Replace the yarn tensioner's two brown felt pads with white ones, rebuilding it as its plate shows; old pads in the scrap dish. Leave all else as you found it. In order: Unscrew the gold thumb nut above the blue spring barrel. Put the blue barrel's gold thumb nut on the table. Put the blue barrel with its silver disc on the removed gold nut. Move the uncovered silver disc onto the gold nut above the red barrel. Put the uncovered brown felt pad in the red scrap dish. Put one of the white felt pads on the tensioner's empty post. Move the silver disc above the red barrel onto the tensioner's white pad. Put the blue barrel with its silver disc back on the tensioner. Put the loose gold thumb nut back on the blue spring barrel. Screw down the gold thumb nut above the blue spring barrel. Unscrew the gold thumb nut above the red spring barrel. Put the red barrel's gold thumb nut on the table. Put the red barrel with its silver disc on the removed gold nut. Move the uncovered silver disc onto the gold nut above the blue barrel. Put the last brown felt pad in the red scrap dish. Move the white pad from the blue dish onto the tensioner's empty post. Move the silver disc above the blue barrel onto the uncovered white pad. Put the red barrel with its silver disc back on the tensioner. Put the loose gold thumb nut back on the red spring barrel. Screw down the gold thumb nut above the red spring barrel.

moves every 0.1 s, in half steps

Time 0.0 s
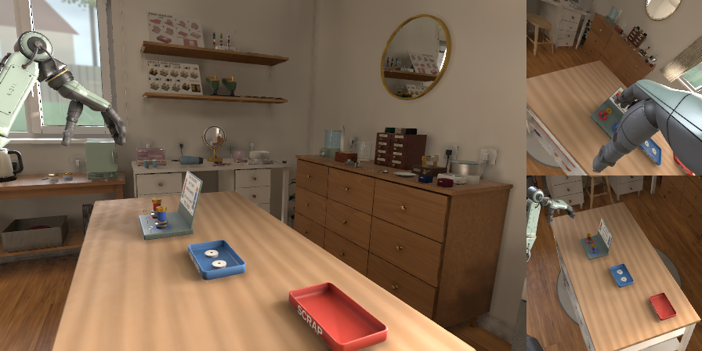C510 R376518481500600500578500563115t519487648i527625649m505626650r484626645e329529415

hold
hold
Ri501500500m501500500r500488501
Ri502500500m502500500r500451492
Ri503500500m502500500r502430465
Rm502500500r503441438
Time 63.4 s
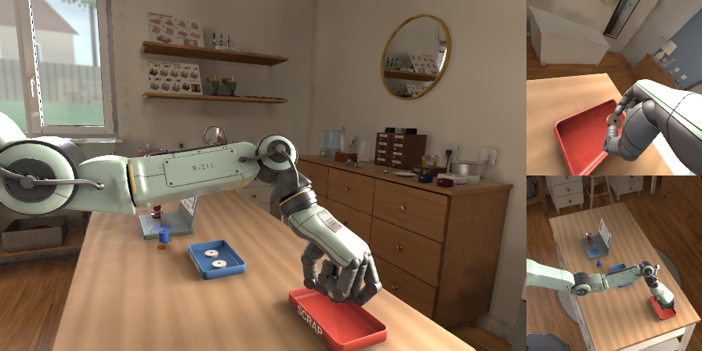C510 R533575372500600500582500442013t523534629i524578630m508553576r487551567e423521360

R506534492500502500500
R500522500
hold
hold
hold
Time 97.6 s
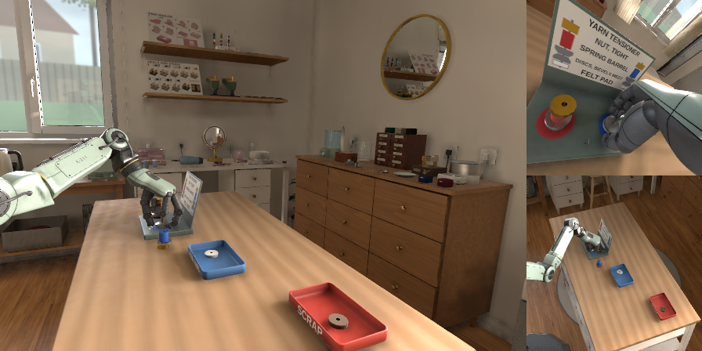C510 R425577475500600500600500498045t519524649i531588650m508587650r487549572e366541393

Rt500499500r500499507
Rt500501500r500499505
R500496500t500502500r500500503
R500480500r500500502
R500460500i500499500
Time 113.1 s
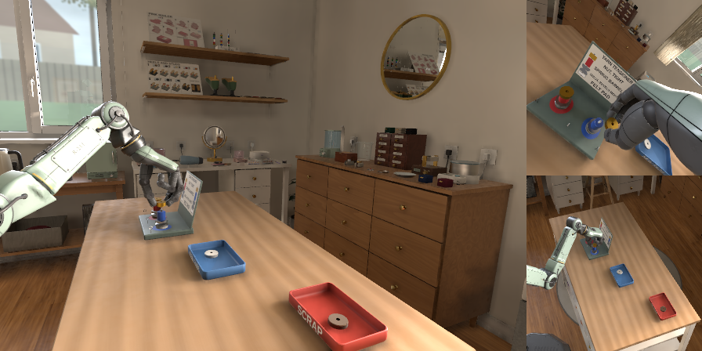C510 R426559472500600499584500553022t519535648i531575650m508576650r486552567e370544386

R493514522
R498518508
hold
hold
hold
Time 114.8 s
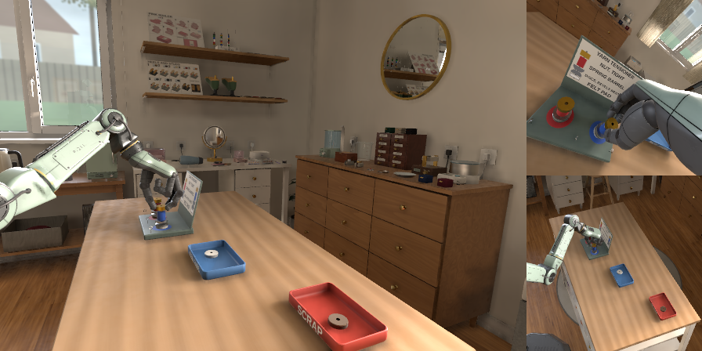C510 R425563476500600500597500524021t519535648i531575650m508576650r486552567e368542391

R500500500500532500500
hold
Rt503509498
R500500500498500500500
hold
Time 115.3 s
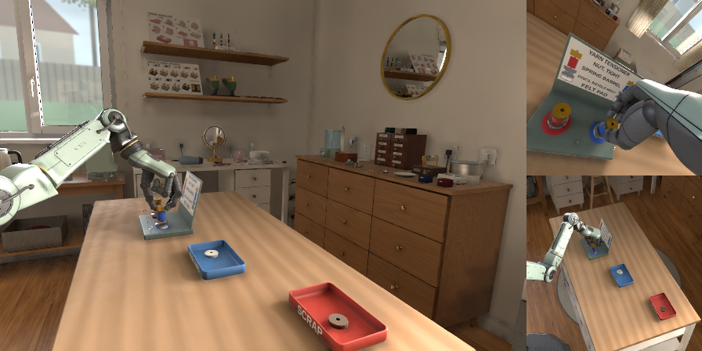C510 R425563476500600500599500514021t519535648i531575650m508576650r486552567e368540393

hold
R500500498500506500500t501505499i500498499m500498499
R500500500500512500500t500499500i500500501m500499500
R500500500500514500500i500501500m500501500
R500500500500514500500t500499500m500501500
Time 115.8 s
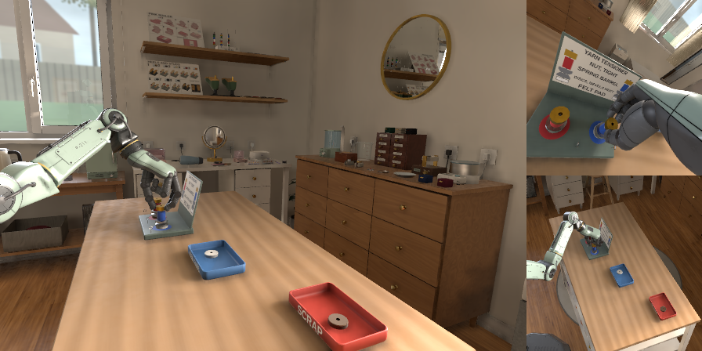C510 R425563476500600500600500506024t519533649i531576651m508577650r486552567e368539395

R500502500500514500500i500501499m500501500
R498504504500512500500t500499500i500501500m500502500
R488504531t500495500i500505500m500505500r500500501
R477502555500502500500t501492500i500510500m500509500r500498505
R470500540t501490500i500512500m500510499r500499506
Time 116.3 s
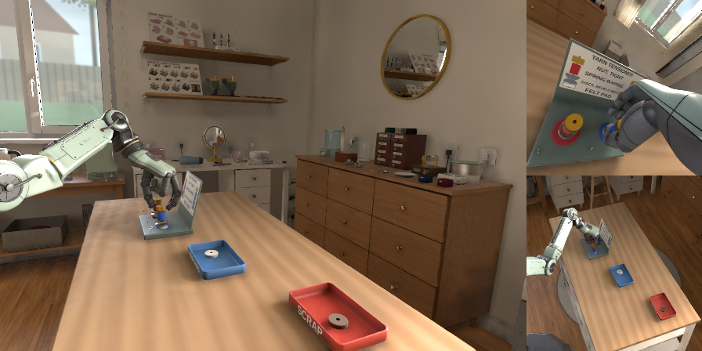C510 R422564483500600500600500499038t519527649i531584650m508586650r487551570e367534401

R471500508t501492500i500509500m500510498r500499506
R485500481t500496500m500505500r500499506
R496498468r500498505
R500500464m499495500r500498505
R498502462m498491499
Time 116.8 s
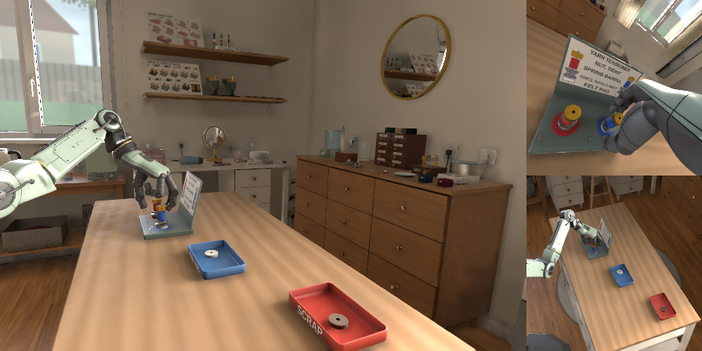C510 R420564479500600500600500499054t519521649i531590650m509600651r487549578e365538398

R494502464m498488498
R494502466m499488498
R494502464i498493499m500490498
R496502464i497489499m500497499
R506500472i497487499m501502501
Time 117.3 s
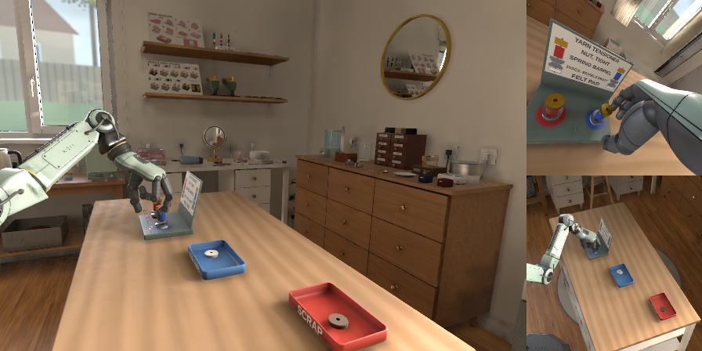C510 R420564469500600500600500499049t519521649i531593650m508586649r487548580e364543391

R521500489i498489499m501504501
R529500526i500497500
R525500560i501503500m500502500
R502500574
R482500571
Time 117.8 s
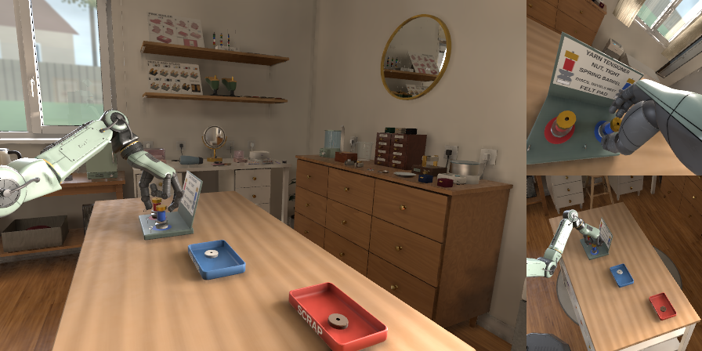C510 R423564480499600499600501499049t519522649i531589650m508590650r487548580e367536398

R472498540i500501500
R474498504
R485500479
R496500470
R500502462
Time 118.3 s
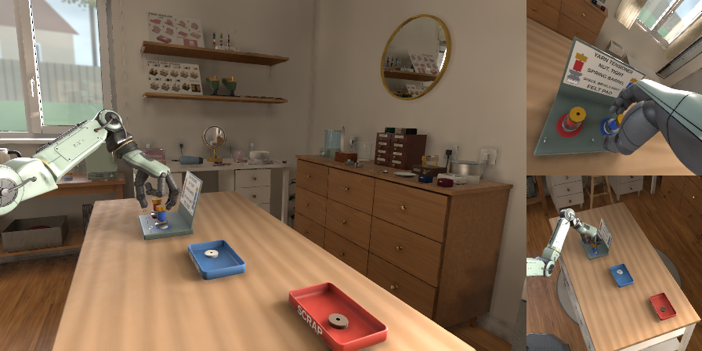C510 R420564480500600500600500500053t519522649i531590650m510598651r487548580e365536399

R498502460m498492499
R494502462m497489498
R494502464m498488498
R492502463m499490498
R494502464i498490500m500498500
